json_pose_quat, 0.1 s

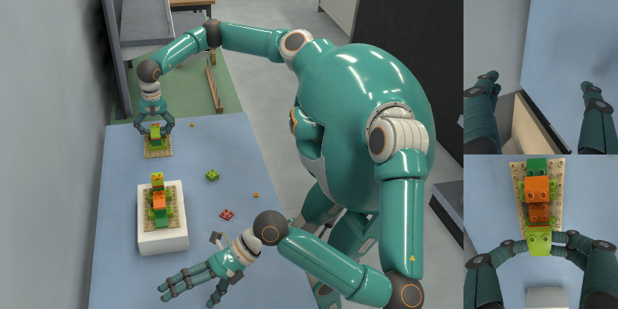R 522 -336 72, 2 -1 -100, -99 16 -2, 26, tips 0 -23 128, 12 20 130, -12 20 129. L 567 326 107, 76 1 -65, -65 -10 -76, 126, tips 0 75 145, 12 -74 147, -12 -74 147. Base. Camera 643 837 907, -25 -74 -63, -95 32 0
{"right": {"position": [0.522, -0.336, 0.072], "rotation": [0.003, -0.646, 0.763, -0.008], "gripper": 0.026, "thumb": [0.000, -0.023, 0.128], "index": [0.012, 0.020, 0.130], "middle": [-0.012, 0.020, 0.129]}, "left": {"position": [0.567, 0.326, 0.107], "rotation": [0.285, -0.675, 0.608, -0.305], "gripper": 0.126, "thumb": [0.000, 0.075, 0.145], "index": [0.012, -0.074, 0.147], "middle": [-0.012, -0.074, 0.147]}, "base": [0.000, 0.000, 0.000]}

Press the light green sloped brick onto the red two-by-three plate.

{"right": {"position": [0.521, -0.336, 0.057], "rotation": [0.001, -0.646, 0.763, -0.006], "gripper": 0.011, "thumb": [0.000, -0.006, 0.120], "index": [0.012, 0.005, 0.123], "middle": [-0.012, 0.006, 0.123]}, "left": {"position": [0.568, 0.325, 0.107]}}
